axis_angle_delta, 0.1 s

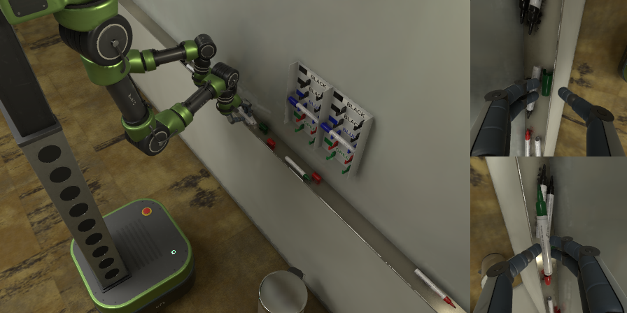R 561 -118 66, 62 -1 -79, 79 0 62, 11, tips 0 -19 145, 12 9 147, -12 9 147. L 559 93 31, 42 0 -91, -91 0 -42, 29, tips 0 24 145, 12 -22 146, -12 -23 147. Base. Camera -121 -1077 1153, 36 55 -75, 82 -57 -2

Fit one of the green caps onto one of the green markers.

right position: 0.0 0.0 0.0; gripper: 0.0; thumb: 0.0 0.7 -0.2; index: 0.0 -0.7 -0.3; middle: 0.0 -0.6 -0.3
left position: 0.4 0.0 -1.3; rotation: 0.02 1.00 -0.03 1.5; gripper: 2.9; thumb: 0.0 0.0 0.0; index: 0.0 0.0 0.0; middle: 0.0 0.1 0.0
base: 0.0 0.0 0.0
